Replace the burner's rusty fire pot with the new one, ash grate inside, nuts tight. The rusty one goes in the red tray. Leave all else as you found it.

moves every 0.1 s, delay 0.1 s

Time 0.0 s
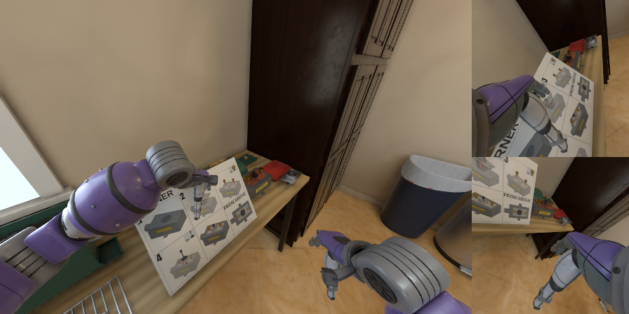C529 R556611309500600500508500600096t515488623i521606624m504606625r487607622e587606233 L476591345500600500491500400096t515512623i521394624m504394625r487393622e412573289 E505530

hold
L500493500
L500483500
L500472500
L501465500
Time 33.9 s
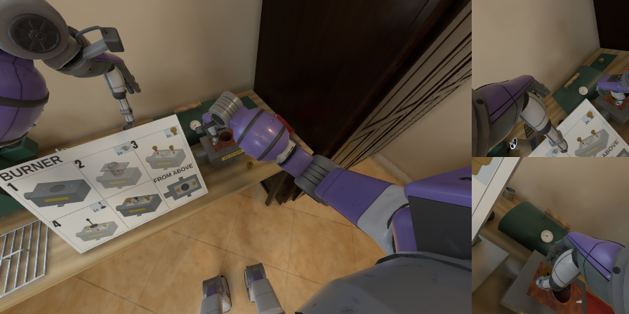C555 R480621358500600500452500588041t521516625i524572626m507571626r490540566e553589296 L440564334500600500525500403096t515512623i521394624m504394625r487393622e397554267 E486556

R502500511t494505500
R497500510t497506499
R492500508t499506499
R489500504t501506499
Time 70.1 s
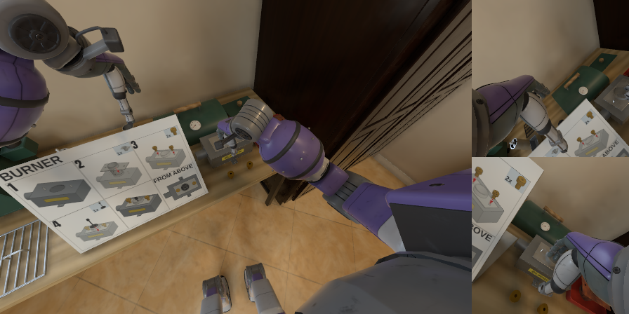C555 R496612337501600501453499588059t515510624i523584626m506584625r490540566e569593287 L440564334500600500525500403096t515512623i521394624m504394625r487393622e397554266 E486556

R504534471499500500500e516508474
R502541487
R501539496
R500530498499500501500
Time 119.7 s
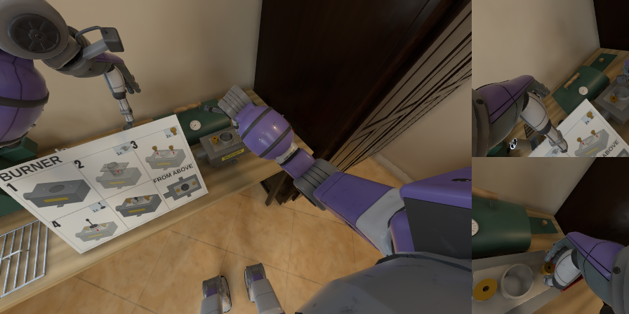C555 R505618367499600499529501596032t512525624i525570625m507574625r490541559e552591293 L440564334500600500525500403096t515512623i521394624m504394625r487393622e397554266 E486556

R519480509500489500500i499500500m499497500r500499505
R528490513500486500500
R532497515500483500500
R534501516500482500500r500500501
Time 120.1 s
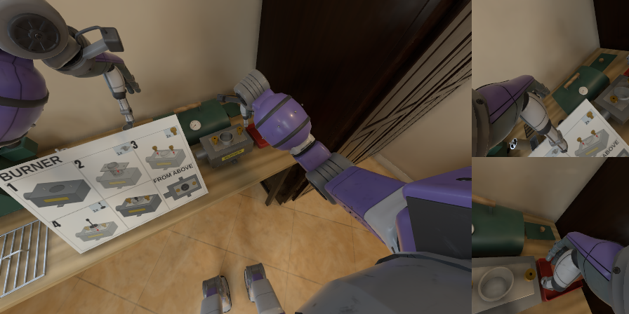C555 R514611371500600499513501599034t514522624i524572625m506572625r490540565e559588296 L440564334500600500525500403096t515512623i521394624m504394625r487393622e397554266 E486556

R535501516500482500500
R534501516500482500500
R534501516500482500500
R534502516501482501500e529485500
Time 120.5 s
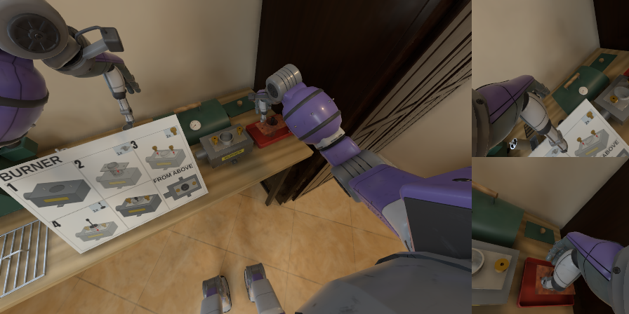C555 R528612378501600499486501599034t514522624i524572625m506571625r490540566e572585296 L440564334500600500525500403096t515512623i521394624m504394625r487393622e397554266 E486556

R534503515501482501500
R527508512500486500500
R519513509500490500500
R509511504
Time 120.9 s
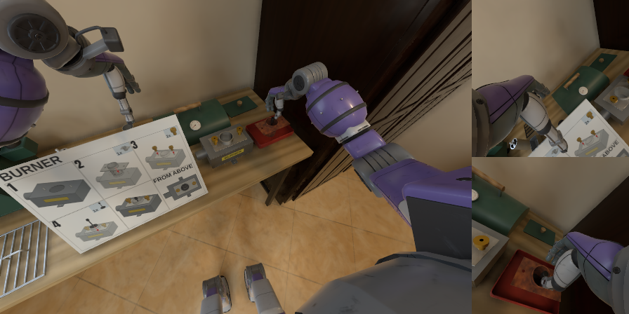C555 R540614384501600499464501593034t514522624i524572625m506571625r490540566e582579296 L440564334500600500525500403096t515512623i521394624m504394625r487393622e397554266 E486556

R503505501
R500501500
hold
hold
R500500500500499500500
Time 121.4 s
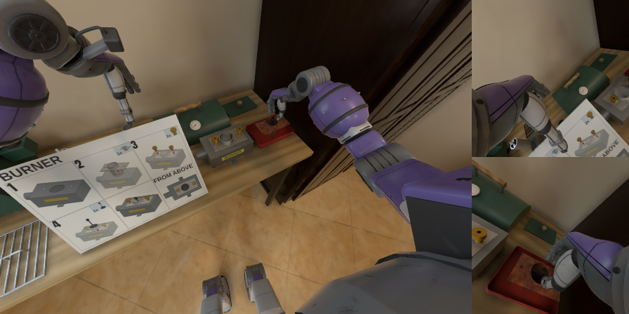C555 R542616384500600500462500592034t514522624i524572625m506571625r490540566e583579296 L440564334500600500525500403096t515512623i521394624m504394625r487393622e397554266 E486556

hold
R500500500
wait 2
R500507500t501504500i500496500m500495500
R500513500
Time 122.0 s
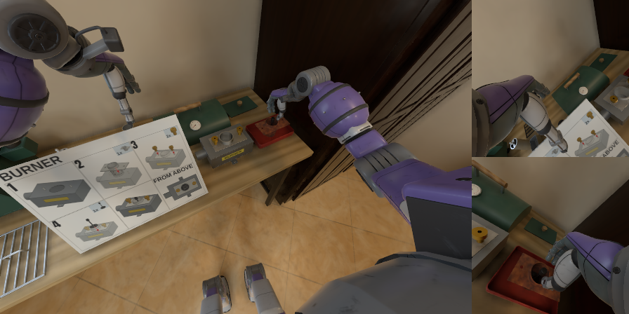C555 R542616384500600500461500592034t514522624i524572625m506571625r490540566e583579296 L440564334500600500525500403096t515512623i521394624m504394625r487393622e397554266 E486556

R500516500t501503501i500496501m500495500
R501514500t500503501i500496501m500495500
R501510500t500503500i500495500m500495500
R501506500t500505500i500493500m500495500
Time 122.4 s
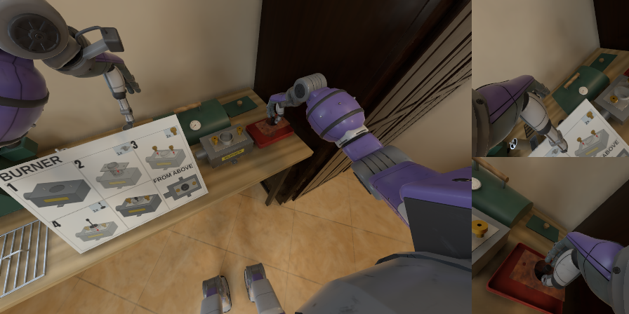C555 R542622384500600500461500592025t515526625i524567626m506565625r490540566e582580295 L440564334500600500525500403096t515512623i521394624m504394625r487393622e397554266 E486556

R500504500t500505500i500493500m500495500
Rt500504500i500494500m500495500
R500500500500501500500t500505500i500493499m500495500
Rt500505500i500493499m500495500
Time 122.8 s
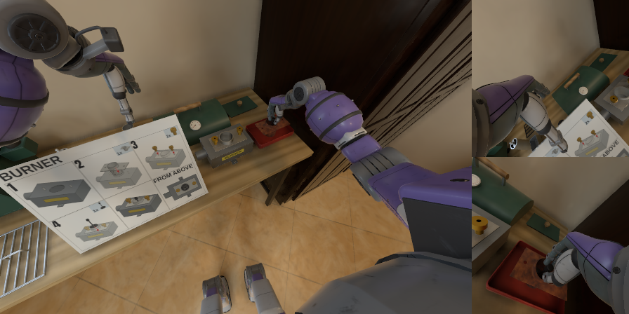C555 R542624384500600500461500592012t515532625i524559626m506559626r490540566e582581295 L440564334500600500525500403096t515512623i521394624m504394625r487393622e397554266 E486556

Rt500501500i499498500m500499500
Rt501507498i499497499m500497498r500500499
Rt501514495i498494497m500494496r500500497
Rt502518493i498491496m500492495
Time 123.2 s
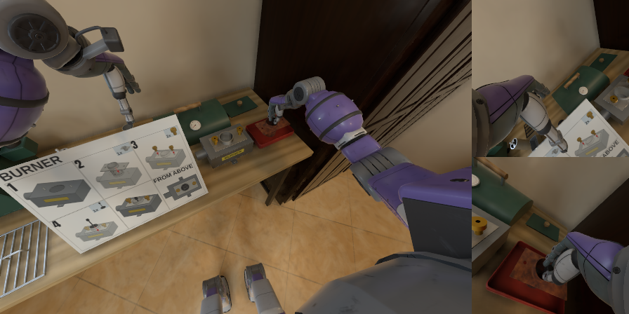C555 R542624384500600500462500592009t515533625i524557626m506557626r490540565e582581294 L440564334500600500525500403096t515512623i521394624m504394625r487393622e397554266 E486556

R500500500500501500500m500492496r500500497
R500498500t502517494i498490496m499491496r500500497
R500493500i498490497
R500486500r500500497
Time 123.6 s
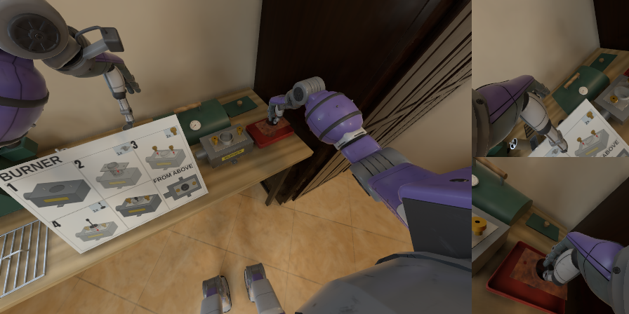C555 R542623384500600500462500593007t515534624i524556625m506556625r490540561e582581294 L440564334500600500525500403096t515512623i521394624m504394625r487393622e397554266 E486556

R500477500
R500469500m500493497r500501497
R500464501
R500464500
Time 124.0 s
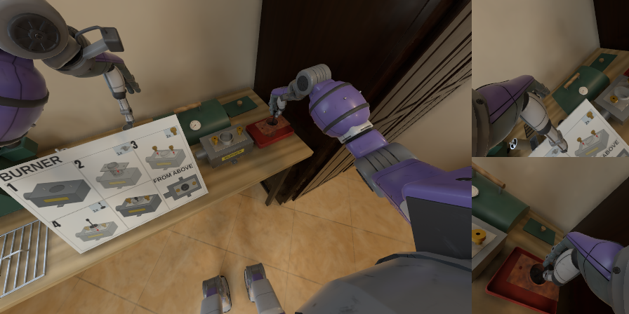C555 R542613384500600500462500593006t515534624i525556626m505555625r490541558e583579296 L440564334500600500525500403096t515512623i521394624m504394625r487393622e397554266 E486556

R499463500r500501499
R496465498
R482471491500499500500
R467482484500498500500i497490496r500501499
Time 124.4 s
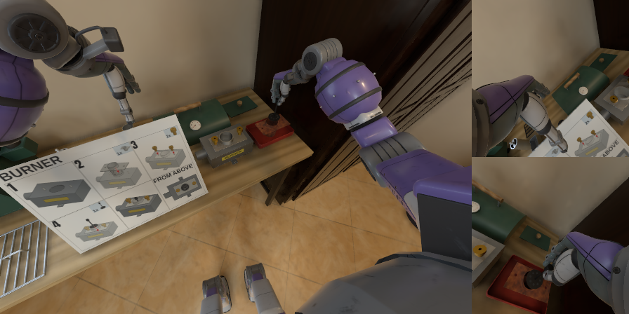C555 R541598384500600500463500593006t515534624i525556626m505555625r490542557e584574299 L440564334500600500525500403096t515512623i521394624m504394625r487393622e397554266 E486556

R456492479499497500500
R454498478499497500500
R453500478500497500500
R452501477500497500500
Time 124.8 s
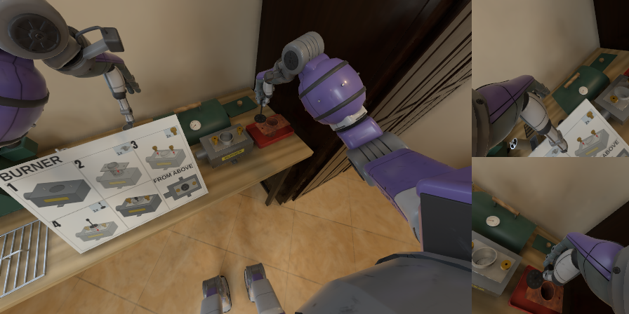C555 R523595375500600500459500591006t515534624i524556626m505555625r490543556e579576301 L440564334500600500525500403096t515512623i521394624m504394625r487393622e397554266 E486556

R452500477500497500500
R452500477500497500500
R455501478500497500500
R458503479
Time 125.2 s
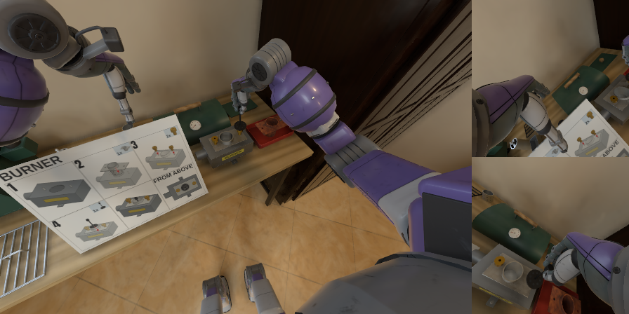C555 R503595365501600500455500589006t515534624i524556626m505555625r490543556e568579302 L440564334500600500525500403096t515512623i521394624m504394625r487393622e397554267 E486556

R471510486500498501500
R486516493
R496514497
hold
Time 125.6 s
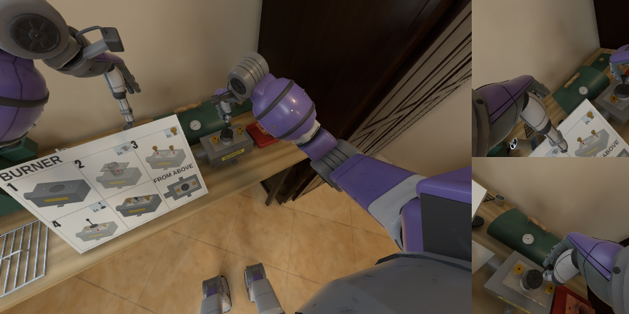C555 R493600360500600500453500588006t515534624i524556626m505555625r490543556e561583301 L440564334500600500525500403096t515512623i521394624m504394625r487393622e397554266 E486556

hold
hold
hold
hold
Rt501517494m501494497
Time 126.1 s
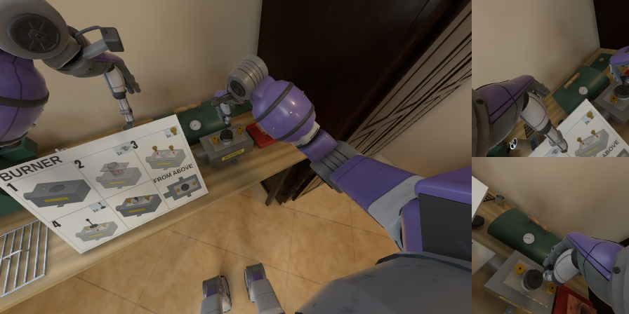C555 R493600360500600500453500588006t515534624i524556626m505555625r490543556e561583301 L440564334500600500525500403096t515512623i521394624m504394625r487393622e397554266 E486556

hold
hold
R499501500
R499503501
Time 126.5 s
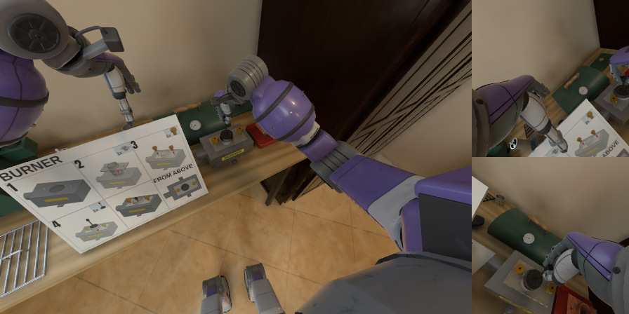C555 R493601360500600500453500588006t515534624i524556626m507556625r490543556e561583301 L440564334500600500525500403096t515512623i521394624m504394625r487393622e397554266 E486556

R498505501
R498505500
R499505500
R500506500
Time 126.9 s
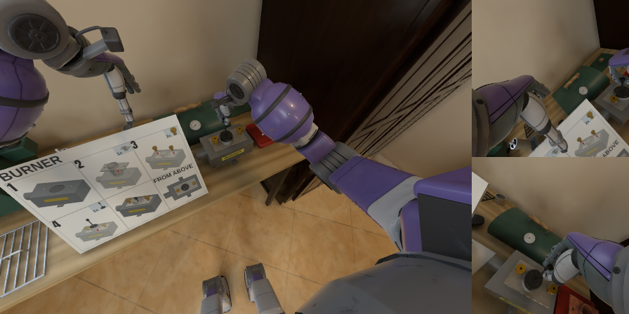C555 R492602360500600500453500588006t515534624i524556626m507556625r490543556e561584300 L440564334500600500525500403096t515512623i521394624m504394625r487393622e397554266 E486556

R500506500
R500505500
hold
hold
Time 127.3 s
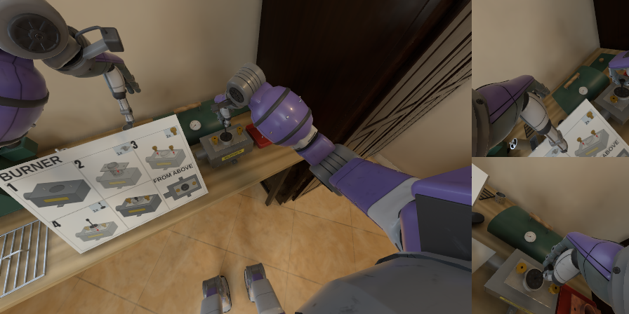C555 R492605360500600500453500588006t515534624i524556626m507556625r490543556e561584299 L440564334500600500525500403096t515512623i521394624m504394625r487393622e397554266 E486556

hold
R500509499
R501519499
R502526499
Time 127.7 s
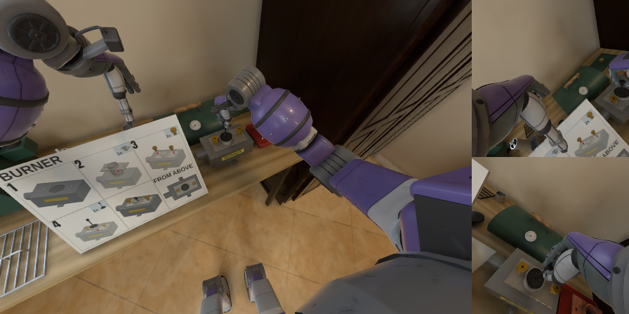C555 R492607360500600500453500588006t515534624i524556626m507556625r490543556e561585299 L440564334500600500525500403096t515512623i521394624m504394625r487393622e397554266 E486556

R502524499
R502522499
R501517500
R501513500
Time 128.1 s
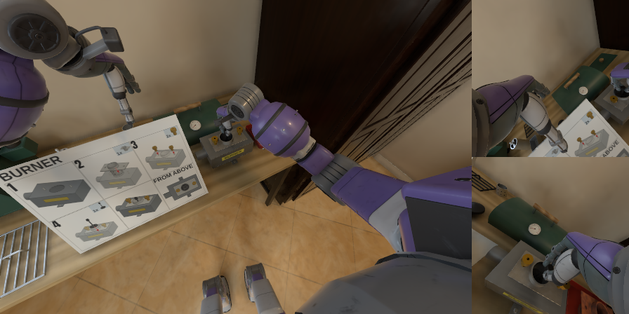C555 R493617360500600500453500588006t515534624i524556626m507556625r490543556e562588295 L440564334500600500525500403096t515512623i521394624m504394625r487393622e397554266 E486556

R500508499
R500503500
hold
Rt502516495i497489495
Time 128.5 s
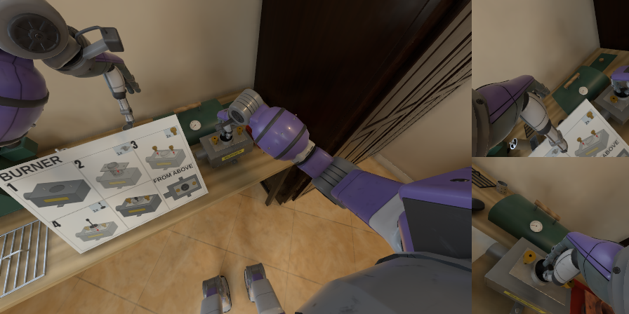C555 R493620360500600500453500588006t515534624i524556626m507556625r490543556e562589294 L440564334500600500525500403096t515512623i521394624m504394625r487393622e397554266 E486556

hold
R500500499t502513496i498492497m499495498
Rt501505499i499497500m500498500
R500500500t500500499i500501500m500501500
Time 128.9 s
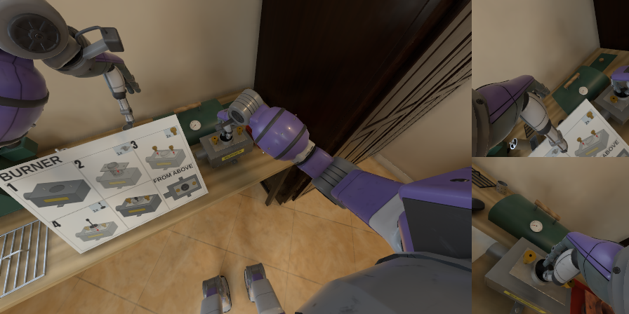C555 R493620360500600500453500588007t515534624i524556626m506556625r490543556e562589294 L440564334500600500525500403096t515512623i521394624m504394625r487393622e397554266 E486556

Rt500499500i500501500m501501500
R500500500500501499500t500499499i500502499m500502499
Rt500498500i500502500m500503500
R500497500t500495500i500507500m500508500r500499502
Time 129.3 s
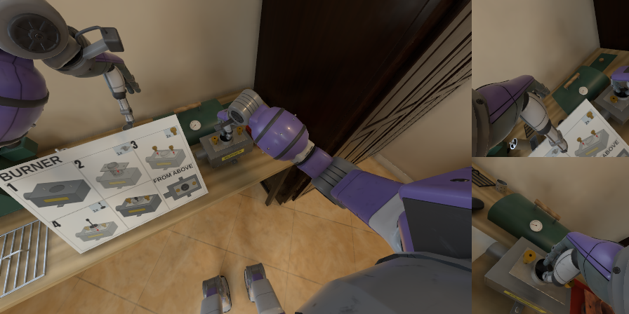C555 R493620360501600500454500589011t515532624i525559626m507558625r490543556e562589294 L440564334500600500525500403096t515512623i521394624m504394625r487393622e397554266 E486556

R500485500t500489500i499513499m500513500r500499505
R501472500t500485500i499516499m500516500r500498506e503491510
R507462496t500483500i499517500m500517500r500498506
R515461491t500482500i500516500m500517500r500499505
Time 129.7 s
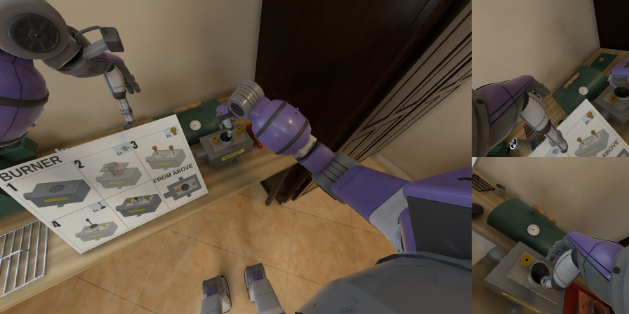C555 R493612360501600500454500589039t515519624i524573625m507573625r490541561e562587296 L440564334500600500525500403096t515512623i521394624m504394625r487393622e397554266 E486556

R528468483t500486500i500513500m500514500
R540478476t500493500m500508500r500500502
R546485473499499500500r500500501
R547486473
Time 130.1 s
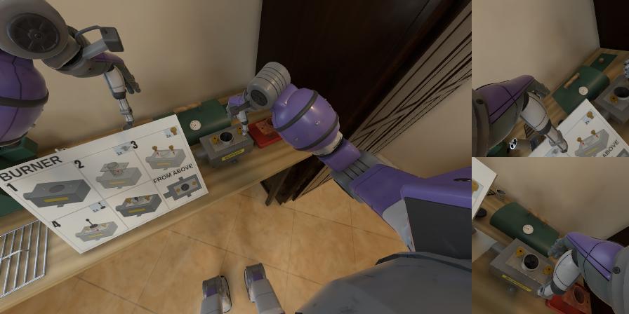C555 R506600352500600501454499589070t515504624i524589625m507589625r490540565e572585295 L440564334500600500525500403096t515512623i521394624m504394625r487393622e397554266 E486556

R540489476
R529492482
R516496490
hold
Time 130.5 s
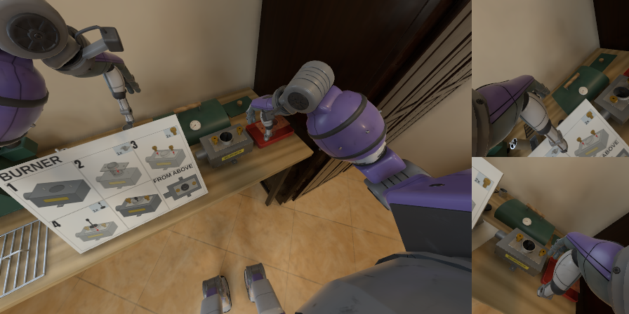C555 R521595343500600501453500588070t515504624i524589625m507589625r490540566e588582288 L440564334500600500525500403096t515512623i521394624m504394625r487393622e397554266 E486556

R501500500
hold
hold
hold
